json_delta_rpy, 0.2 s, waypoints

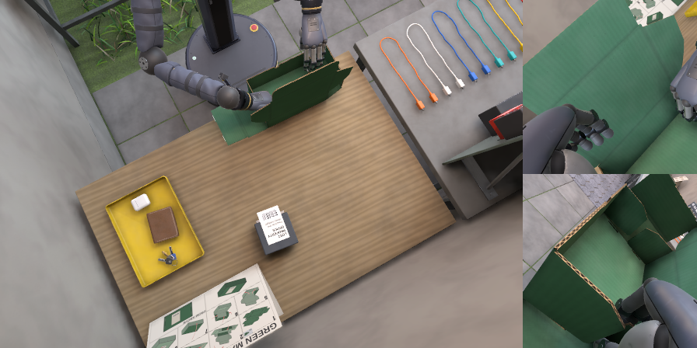R 560 -96 18, 22 4 -98, 3 100 5, 0, tips 19 40 123, 21 53 125, 4 51 124, -12 51 120, -27 50 109. L 513 84 179, 18 -11 -98, -92 33 -21, 72, tips 15 -3 125, 21 -91 125, 4 -90 125, -13 -91 122, -28 -92 108. Base. Camera 927 -303 1174, -14 7 -99, 48 88 0

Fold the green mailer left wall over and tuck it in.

{"right": {"position": {"x": 0.9, "y": -2.4, "z": -14.0}, "rotation": {"roll": -0.5, "pitch": 0.4, "yaw": 0.2}, "thumb": {"thumb_x": -1.3, "thumb_y": 16.1, "thumb_z": -6.5}, "index": {"index_x": -0.6, "index_y": -9.8, "index_z": -3.8}, "middle": {"middle_x": 0.3, "middle_y": -2.0, "middle_z": -1.1}, "ring": {"ring_x": 0.4, "ring_y": -0.8, "ring_z": -0.5}, "little": {"little_x": 0.8, "little_y": -0.2, "little_z": -0.1}}, "left": {"position": {"x": -5.1, "y": 100.5, "z": 6.9}, "rotation": {"roll": -1.6, "pitch": -9.4, "yaw": -0.9}, "thumb": {"thumb_x": 0.1, "thumb_y": -0.7, "thumb_z": 0.0}, "index": {"index_x": 0.0, "index_y": 0.7, "index_z": 0.0}, "ring": {"ring_x": 0.0, "ring_y": -0.6, "ring_z": 0.0}, "little": {"little_x": -0.3, "little_y": -0.6, "little_z": 0.0}}, "base": {"forward": -0.4, "left": 0.0, "turn_left": 0.0}}
